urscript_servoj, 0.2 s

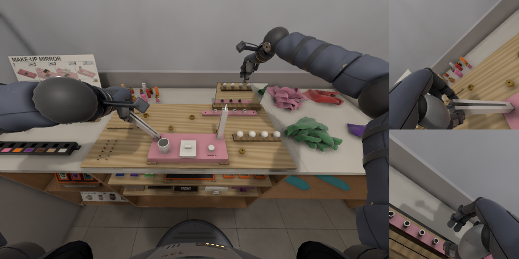R joints 103 35 -98 64 77 -58 36, 748 -245 1002, 9 1 -100, 100 -1 9, 24, tips 15 28 124, 23 67 125, 6 67 125, -10 41 66, -22 39 60. L joints 110 61 -89 142 58 -92 80, 452 212 1022, 26 12 -96, -96 -3 -26, 8, tips 16 -29 124, 16 -60 126, 7 -45 62, -10 -43 56, -22 -42 51. Torso joints 596. Base. Head 0 48. Camera 129 0 1306, 67 0 -74, 0 -100 0
servoj([1.8050, 0.6032, -1.7129, 1.1233, 1.3497, -1.0097, 0.6265]) # right
rq_move(192) # right
set_thumb([0.015, 0.028, 0.124]) # right
set_index([0.023, 0.067, 0.125]) # right
set_middle([0.006, 0.067, 0.125]) # right
set_ring([-0.010, 0.041, 0.066]) # right
set_little([-0.022, 0.039, 0.060]) # right
servoj([1.9222, 1.0579, -1.5604, 2.4782, 1.0070, -1.6127, 1.3881]) # left
rq_move(234) # left
set_thumb([0.016, -0.029, 0.124]) # left
set_index([0.016, -0.060, 0.126]) # left
set_middle([0.007, -0.045, 0.062]) # left
set_ring([-0.010, -0.043, 0.056]) # left
set_little([-0.022, -0.042, 0.051]) # left
set_torso([0.596])
set_base([0.000, 0.000, 0.0000])
set_head([0.0009, 0.8373])

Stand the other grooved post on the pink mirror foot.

servoj([1.8021, 0.6025, -1.7121, 1.1171, 1.3523, -1.0071, 0.6212]) # right
set_thumb([0.015, 0.027, 0.124]) # right
set_middle([0.006, 0.066, 0.126]) # right
set_little([-0.021, 0.039, 0.060]) # right
servoj([1.9335, 0.9860, -1.5663, 2.4280, 1.0406, -1.6592, 1.3630]) # left
rq_move(255) # left
set_thumb([0.016, -0.038, 0.122]) # left
set_index([0.017, -0.051, 0.123]) # left
set_ring([-0.011, -0.043, 0.056]) # left
set_little([-0.021, -0.042, 0.050]) # left
